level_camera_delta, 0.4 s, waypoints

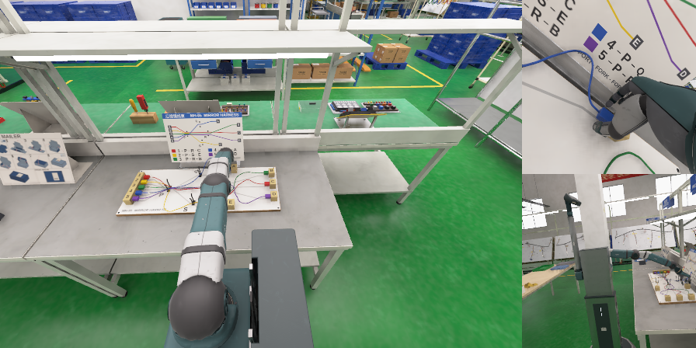R -204 842 874, -4 100 2, -2 -2 100, 24, tips 19 21 124, 16 76 126, 7 44 65. Base. Head -92 46. Camera 1709, 0 72 70, 100 0 0

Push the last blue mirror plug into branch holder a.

R501459499499497498534t496476500i499521499m500499508 B500500501 E501500
